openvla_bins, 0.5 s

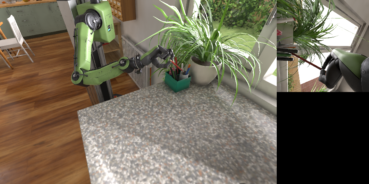R 151 -134 614, 79 45 -41, 46 -88 -8, 0, tips 19 38 107, 19 54 108, 7 45 63, -11 43 56. Camera 533, -5 -75 -66

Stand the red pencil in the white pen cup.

138 128 156 135 139 164 2 128 128 128 128 128 128 128 128 128 128 128 128
